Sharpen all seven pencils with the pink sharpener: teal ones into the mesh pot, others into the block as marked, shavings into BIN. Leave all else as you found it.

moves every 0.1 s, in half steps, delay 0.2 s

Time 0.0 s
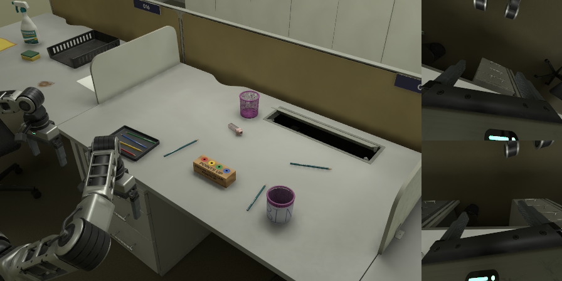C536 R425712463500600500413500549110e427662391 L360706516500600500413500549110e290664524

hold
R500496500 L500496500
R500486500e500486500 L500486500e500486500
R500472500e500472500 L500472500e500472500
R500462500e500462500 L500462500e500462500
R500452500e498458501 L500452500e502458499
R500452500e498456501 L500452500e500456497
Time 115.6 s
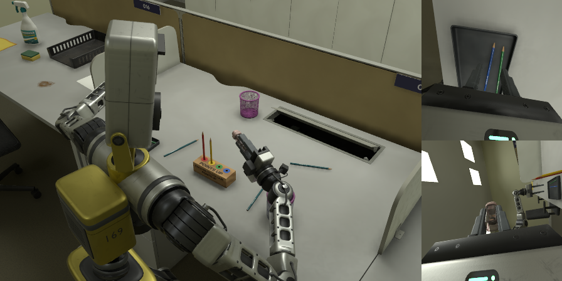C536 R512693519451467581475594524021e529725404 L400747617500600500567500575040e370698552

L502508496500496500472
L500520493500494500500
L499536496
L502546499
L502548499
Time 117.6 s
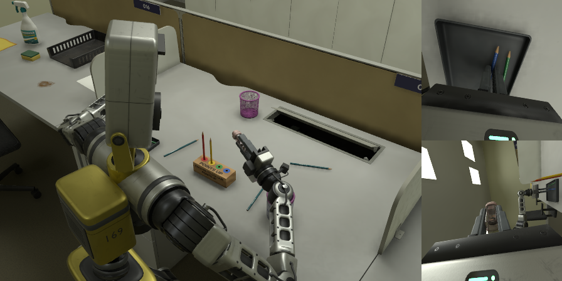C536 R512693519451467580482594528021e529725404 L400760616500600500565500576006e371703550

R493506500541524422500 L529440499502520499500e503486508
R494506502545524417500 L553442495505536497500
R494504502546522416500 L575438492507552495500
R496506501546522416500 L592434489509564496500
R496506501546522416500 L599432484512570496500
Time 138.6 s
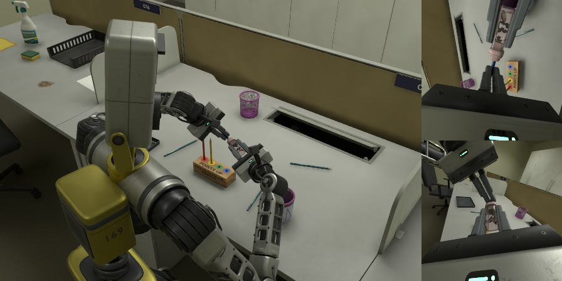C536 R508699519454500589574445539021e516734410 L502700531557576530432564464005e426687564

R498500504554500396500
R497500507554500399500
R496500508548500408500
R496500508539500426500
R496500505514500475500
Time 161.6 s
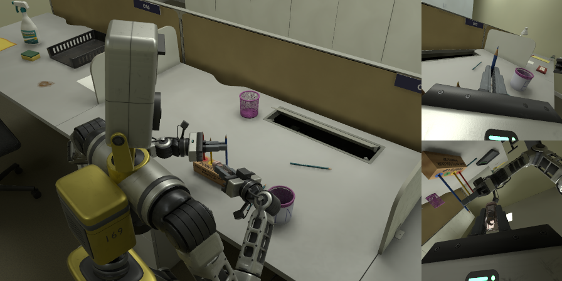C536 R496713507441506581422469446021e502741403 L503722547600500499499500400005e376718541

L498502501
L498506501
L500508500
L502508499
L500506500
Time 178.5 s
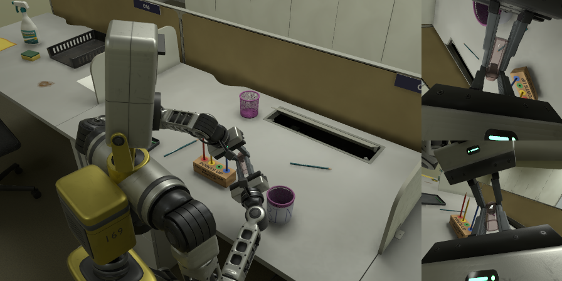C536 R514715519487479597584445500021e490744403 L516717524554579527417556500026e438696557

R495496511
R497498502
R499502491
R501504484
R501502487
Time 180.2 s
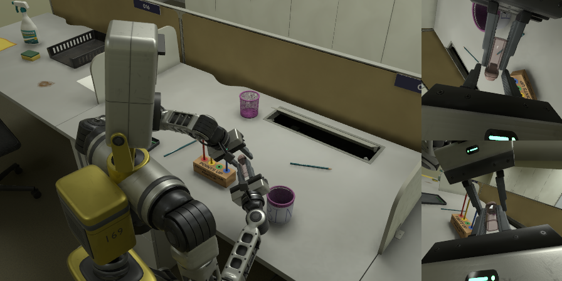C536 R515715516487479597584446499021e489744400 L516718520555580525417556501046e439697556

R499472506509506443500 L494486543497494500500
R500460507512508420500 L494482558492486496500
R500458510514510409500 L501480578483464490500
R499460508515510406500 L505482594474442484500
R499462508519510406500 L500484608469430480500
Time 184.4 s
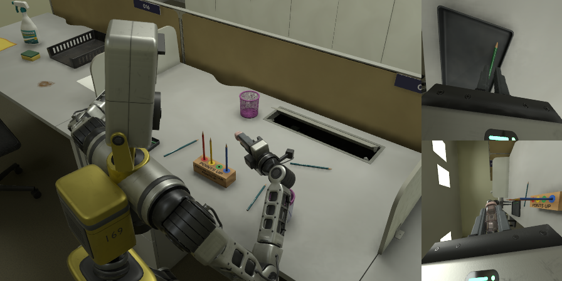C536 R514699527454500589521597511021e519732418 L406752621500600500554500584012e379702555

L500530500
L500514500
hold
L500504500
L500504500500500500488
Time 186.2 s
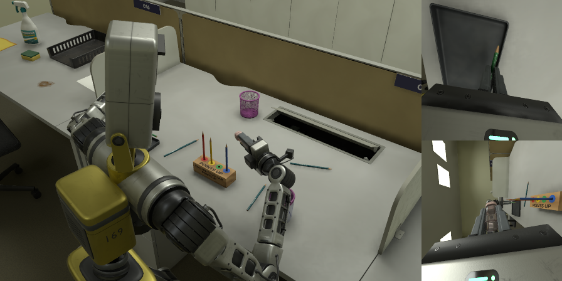C536 R514699527454500589521597511021e519732418 L410748620501600503566497575006e378703554

L600444464520588498500e505496504
L601444459522590499500e513500505
L601444456523590501500
L599446453524588503500
L597446447527588503500
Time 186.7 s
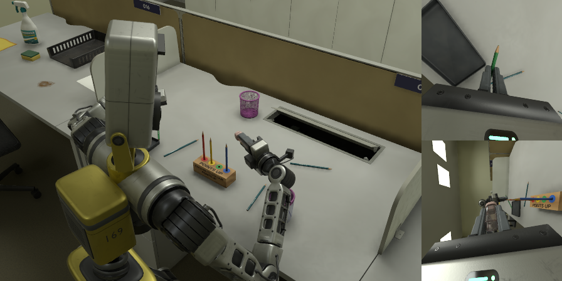C536 R514699527454500589521597511021e519732418 L437733611510598518599490503006e379701555

L596448442528588505500
L594448439529588506500
L592450436532590507500
L588452431535590507500
L585454426537590511500e547502511
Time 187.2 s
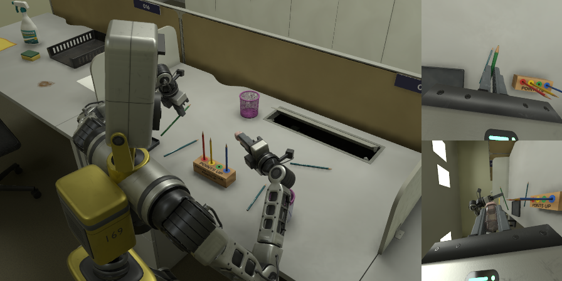C536 R514700527454500589521597510021e519732418 L464718595525592530567506426006e386699559

L581458424540588511500e553500509
L577462422542588512500e550496509
L572464418544586513500
L568468416544586513500
L560474419545582512500
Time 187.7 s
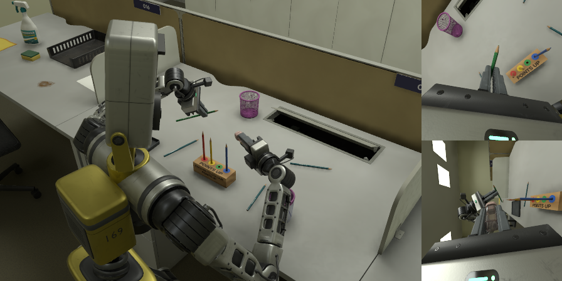C536 R514699527454500589521597511021e519732418 L486706574543583534487543411006e400698563

L554480423542576512500
L540486435534558510500
L530492449522536507500
L521496463510518503500
L515498472
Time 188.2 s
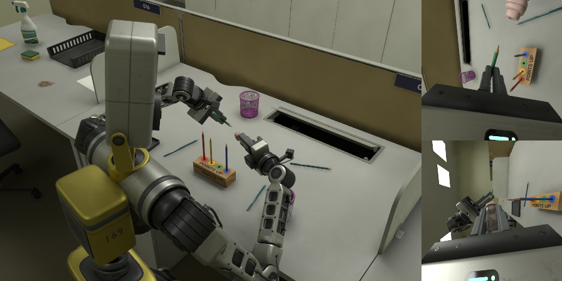C536 R514699527454500589521597511021e519732418 L501700554556577531435564460006e413695564

L507500483
hold
hold
hold
hold
hold
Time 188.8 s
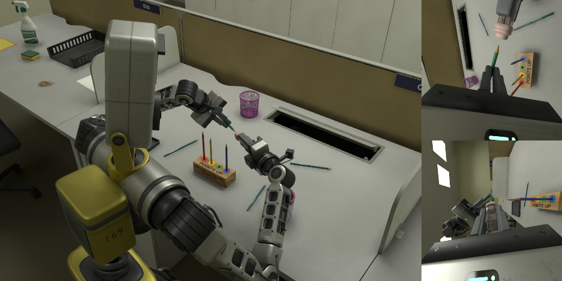C536 R514699527454500589521597511021e519732418 L504700548557577530432564464006e419694563

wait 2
R500500500506500488500 L504502495
R500500500511500480500 L506502488
R500500500508500484500 L509502479
R500500500504500492500 L512502472
L515500470
L515500472
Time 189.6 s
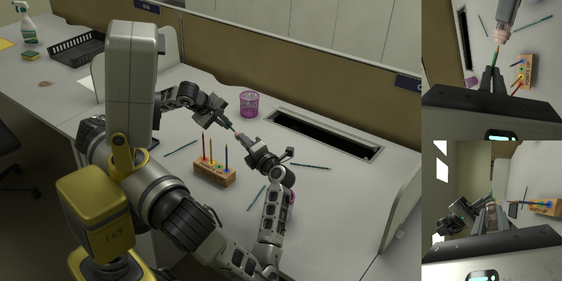C536 R514699527454500589530594516021e519732418 L505700546557577530432564464006e421695563

L511500480e517488500
L508500484e510482503
L505498489
R500500500500500503500
R498502504489500520500
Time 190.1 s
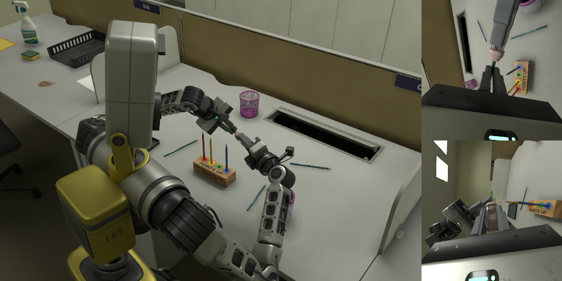C536 R514700527454500589531594516021e519732418 L508700539557577530432564464006e428693562

R498500504477500543500 L502500496
R498500504463500570500
R498502504454500591500
R498502504448500600500
R497502502446500601500
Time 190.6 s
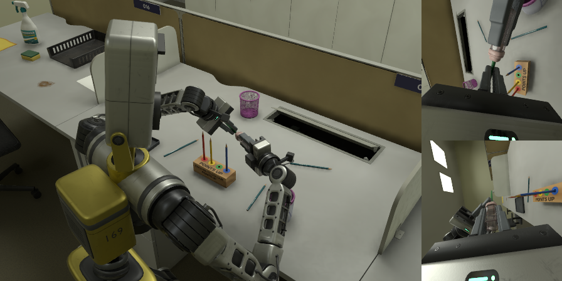C536 R515699527453500588501600500021e519732418 L509700539556577531432564464006e428692562

R497500502446500601500
R497500502448500603500
R497500502449500602500
R497502502448500600500
R497500502446500601500
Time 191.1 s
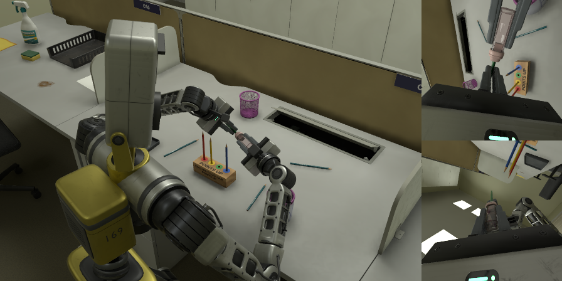C536 R514700527453500588423548459021e519732417 L509700539557577530432564464005e428692562

R497500502448500603500
R497500502449500602500
R497500502448500600500
R497500502448500600500
R497500502449500602500
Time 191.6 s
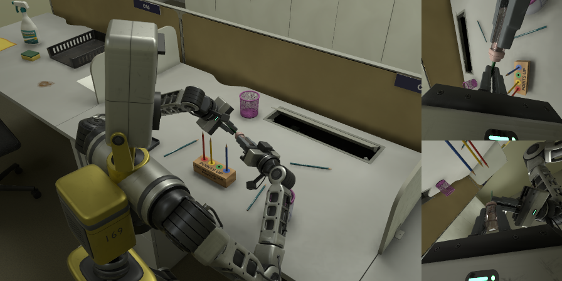C536 R514700527454500589425446461021e520731416 L509700539556577530432564464005e428692562

R497500502448500603500
R498500504448498603500
R498498504449500602500
R498500504448500600500
R498498501448500600500
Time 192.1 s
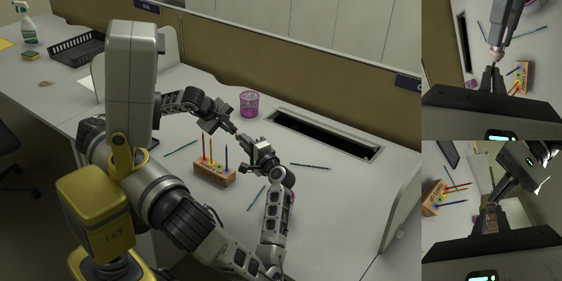C536 R514700527453500588507400503021e521731416 L509700539556577531432564464005e428692562

R500500503446500601500
R498500504448500603500
R498500504449500602500
R497500502448500600500
R500500503449500597500
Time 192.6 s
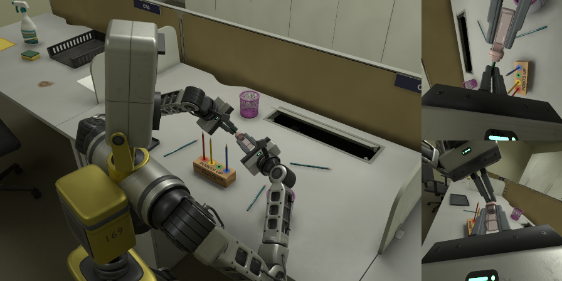C536 R514699527453500588581460543021e523729415 L509700539556577531432564464005e428692562

R500500503459500580500
R498500501472500554500
R499500498495500511500
R502500496517500469500
R501500494533500433500 L500500497
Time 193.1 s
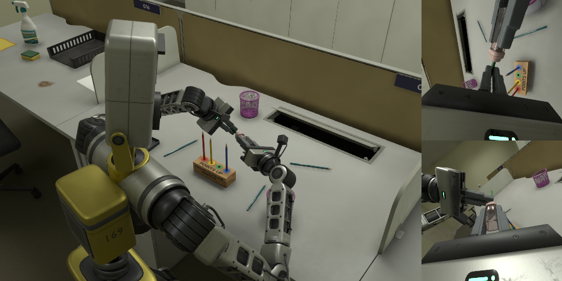C536 R515699527453500588579544542021e525728414 L509700539556577531432564464005e428692562

R502500496546500409500
R500500497551500403500
R502500499553500402500
R500500500552500400500
R500500500549500399500
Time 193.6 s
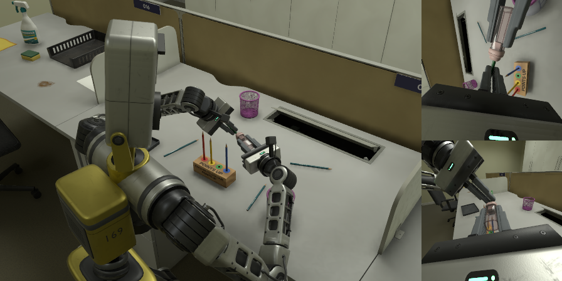C536 R515699526453500588585474545021e523730414 L509700538557577530432564464005e428693562

R500500500552500400500
R500500500552500400500
R500502500552500400500
R499500498552500400500
R500500500550500401500
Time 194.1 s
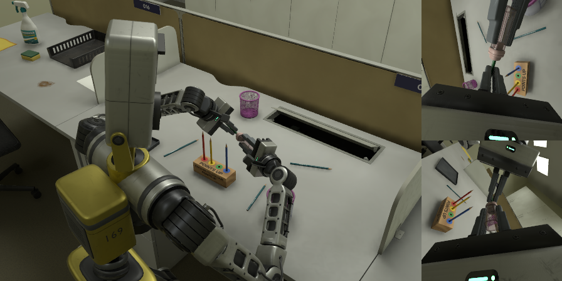C536 R515699526453500588520403511021e521731415 L509700538557577530432564464005e428693562

R500500500552500400500
R500500500552500400500
R500502500552500400500
R500500500552500400500
R501500502550500401500
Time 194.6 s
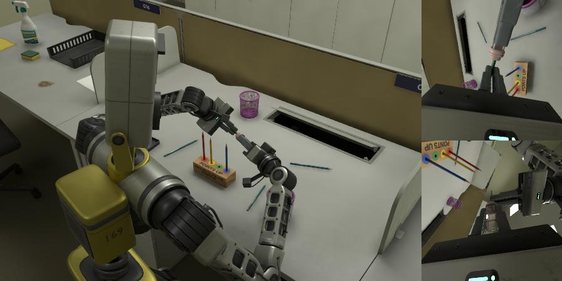C536 R515700526453500588434434465021e519732416 L509700538557577530432564464005e428693562

R501500502552502400500
R500500500552502400500
R500500500552500400500
R500500500551500398500
R500500500552500400500
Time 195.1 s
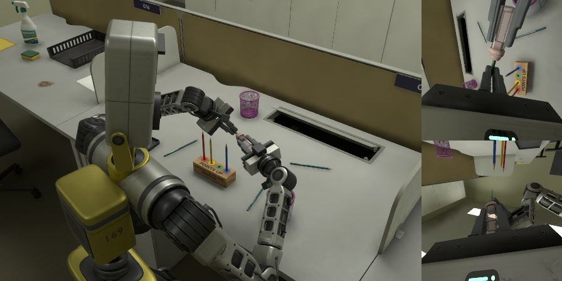C536 R515700526454500589417534456021e518733417 L509700538557577530432564464005e428693562

R500498500552500400500
R500498503550500401500
R497500507550500404500
R496500508540500421500
R497500507529500443500
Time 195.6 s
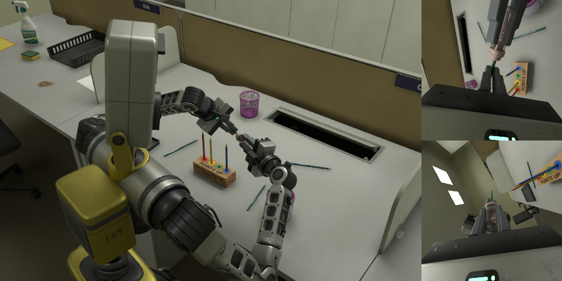C536 R515699526453500588487599493021e518733418 L509700538557577530432564464005e428693562

R498500504517500469500
R498500504
hold
hold
R498500504489500522500
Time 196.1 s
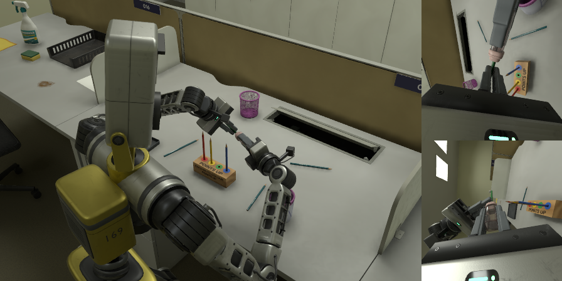C536 R515700527453500588532593517021e517733419 L509700539557577531432564464005e428693562

R498500504475500547500
R498500504463500572500
R498500501452502592500
R497502502448502600500
R498500504448500603500
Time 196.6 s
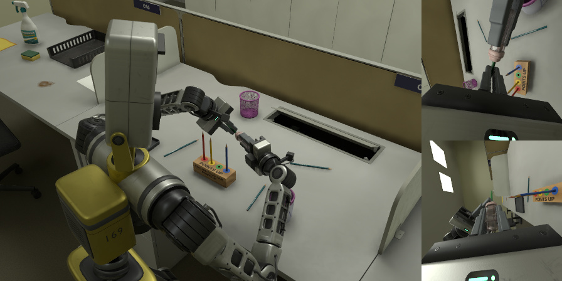C536 R515700527453500588501600500021e518733419 L509700539557577531432564464005e428693562

R498502504448500603500
R498500504448500603500
R497500502448500603500
R497500502448500603500
R497500502448500603500
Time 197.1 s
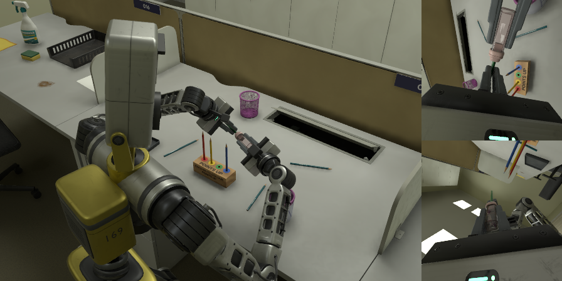C536 R514700527453500588423549459021e518733418 L509700539556577531432564464005e428693562

R497500502448500603500
R497500502448500603500
R497500502448500603500
R498500504448500603500
R498498504448500603500
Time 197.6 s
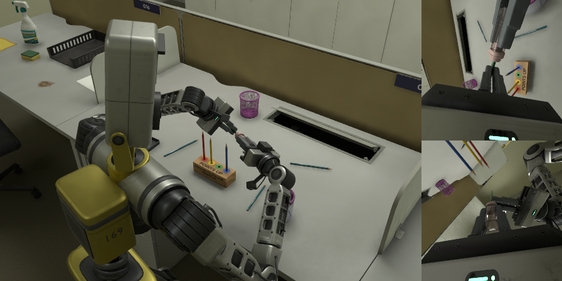C536 R514700527454500589425446461021e518733418 L509700539556577531432564464005e428693562

R497500502448500603500
R497500502448500603500
R498500504448500603500
R498498504448500603500
R500500503448500603500
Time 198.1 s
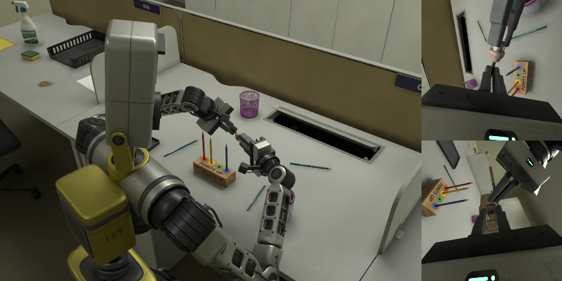C536 R514700527454500589506400503021e519732417 L509700539556577531432564464005e428693562

R498500501448500603500
R498500504448500603500
R498500504448500603500
R500500503448500603500
R500500503448500600500
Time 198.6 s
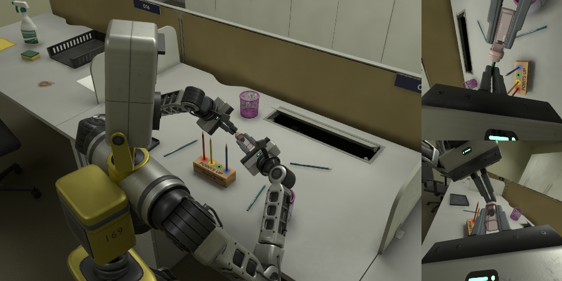C536 R514699527453500588581459542021e520732417 L509700539556577531432564464005e428693562

R500500503457500582500
R498500501474500553500
R500500500500500500500
R502500496526500447500
R501500494543502416500
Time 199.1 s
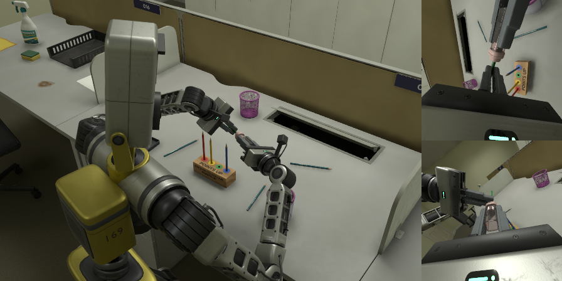C536 R514699527453500588580543542021e521731417 L509700539557577531432564464005e428693562

R501500494551500403500
R500500497552500397500
R502500499554500396500
R500500500554500396500
R500502500552500397500
